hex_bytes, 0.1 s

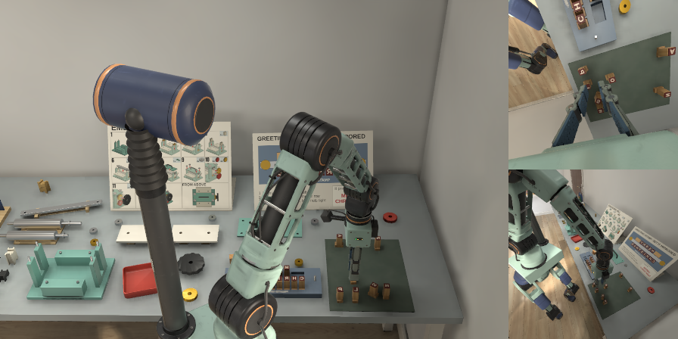R 224 1112 1094, -1 100 0, 8 0 100, 26. Base. Camera 2015, -2 58 82, 100 4 0

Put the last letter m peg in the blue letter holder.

6DC7F9826802800809CFC800800800
